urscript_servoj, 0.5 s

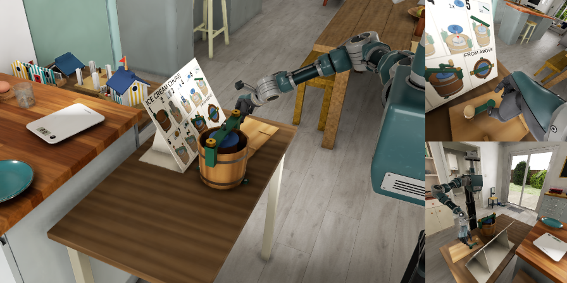R joints 68 67 -99 82 36 -40 112, 597 -454 80, 28 20 -94, 57 -82 0, 23, tips 15 21 124, 15 73 125, 7 43 74, -10 40 66, -21 39 60. Torso joints 760. Base. Camera 136 805 890, 34 -75 -56, -91 -42 2
servoj([1.1859, 1.1736, -1.7219, 1.4279, 0.6325, -0.7016, 1.9468])
rq_move(195)
set_thumb([0.015, 0.021, 0.124])
set_index([0.015, 0.073, 0.125])
set_middle([0.007, 0.043, 0.074])
set_ring([-0.010, 0.040, 0.066])
set_little([-0.021, 0.039, 0.060])
set_torso([0.760])
set_base([0.000, 0.000, 0.0000])

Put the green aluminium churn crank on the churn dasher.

servoj([1.1177, 1.1312, -1.7155, 1.3618, 0.5690, -0.6480, 1.9970])
rq_move(193)
set_thumb([0.015, 0.020, 0.124])
set_index([0.015, 0.074, 0.125])
set_base([0.000, 0.000, 0.0001])
